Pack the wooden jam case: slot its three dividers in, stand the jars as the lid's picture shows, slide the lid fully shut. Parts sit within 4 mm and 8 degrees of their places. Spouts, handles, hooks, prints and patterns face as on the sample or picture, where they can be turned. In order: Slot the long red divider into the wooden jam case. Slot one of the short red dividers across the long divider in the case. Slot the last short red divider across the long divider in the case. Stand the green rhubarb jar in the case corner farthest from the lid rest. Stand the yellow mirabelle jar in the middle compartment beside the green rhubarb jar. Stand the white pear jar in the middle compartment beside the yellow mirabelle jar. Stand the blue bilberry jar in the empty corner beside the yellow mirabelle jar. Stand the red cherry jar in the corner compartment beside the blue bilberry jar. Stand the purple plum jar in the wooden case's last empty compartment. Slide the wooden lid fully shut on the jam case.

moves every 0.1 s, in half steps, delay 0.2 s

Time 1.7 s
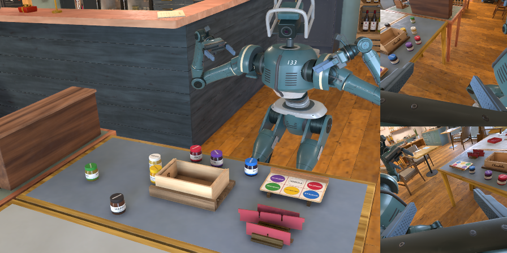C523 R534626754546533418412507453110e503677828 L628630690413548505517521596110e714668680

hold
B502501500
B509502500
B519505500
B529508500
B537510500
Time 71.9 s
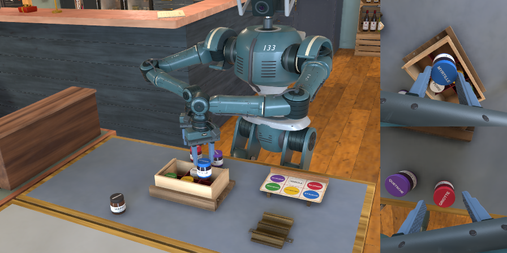C523 R495689642500600500400500507070e450624701 L503672569500600500405500469046e577618562

L502510500
L504524503502500500500
L504544501
L502556500
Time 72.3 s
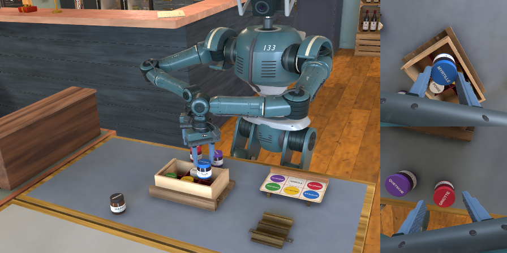C523 R495689642500600500400500507070e450624701 L503674569500600500405500469046e577618562

L500564500
L500562502
L500552500
L500538500
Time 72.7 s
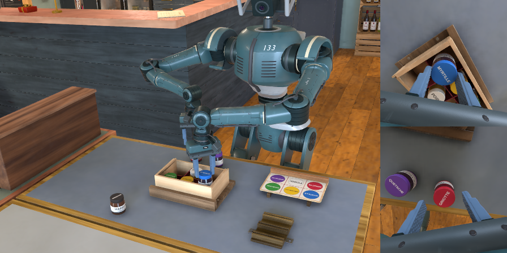C523 R495689642500600500400500507070e450624701 L503684569500600501405500469046e578624564

L500526500
L500518500
L498510500
hold
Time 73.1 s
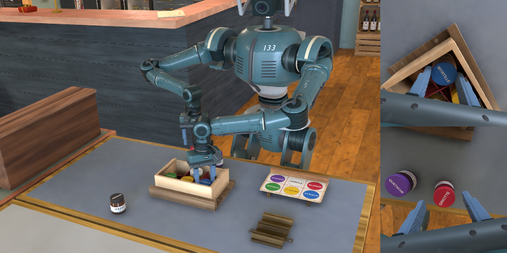C523 R495689642500600500400500507070e450624701 L503694569500600501405500469046e577628565

L500502500
hold
L500498500
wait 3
L500500500500500500510
L500500500500500500504
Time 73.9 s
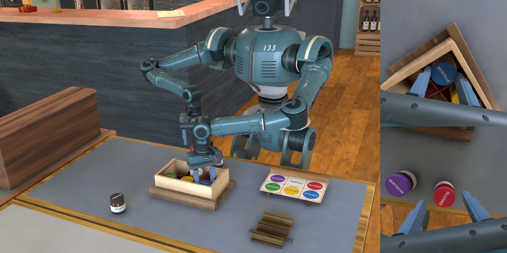C523 R495689642500600500400500507070e450624701 L503694569500600501405500469046e577628565

hold
hold
R500502500
R500510502500498500500 L500488500
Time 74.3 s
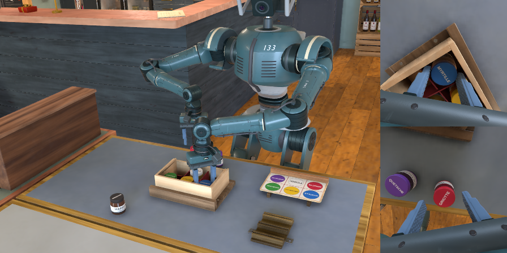C523 R495689642500600500400500507070e450624701 L503694569500600501405500469050e577628565

R501522504500496500500 L500472500
R501530504 L500452500
R502534500500498500465 L502442498
R500526500 L520444479500510500500
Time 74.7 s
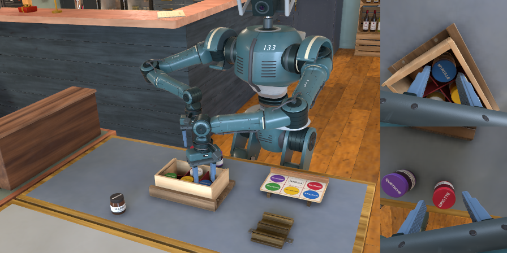C523 R495692642500600500400500506070e451625702 L503690569500600501405500469050e577627565

L544454453500526500500
L567470428500540500500
L579486414500550500500
L584496406500554498500
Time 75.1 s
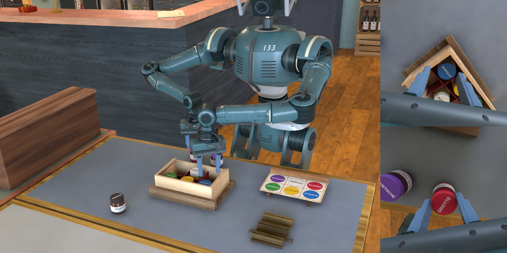C523 R495696642500600500400500505047e451627702 L509680563500600501402500481050e582622561

L585498405500554498500
L584498406500552500500
L579496412500550500500
L564496430500542500500
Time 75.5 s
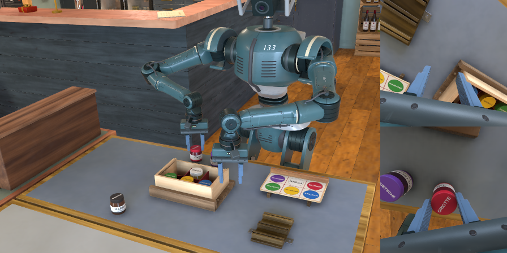C523 R495696642500600500400500505046e451627702 L527678543500600500402500518050e598619555

L545498449498530500500
L525500472498516500500
hold
hold
